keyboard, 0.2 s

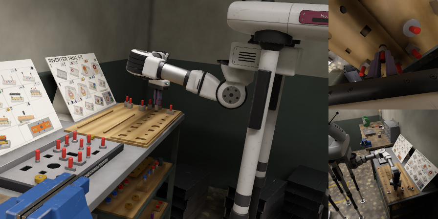R -2 367 1576, 0 100 0, -68 0 74, 11. Camera 1294, 2 25 97, 100 -9 0

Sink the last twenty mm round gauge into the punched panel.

> a5 r31 s18 x11
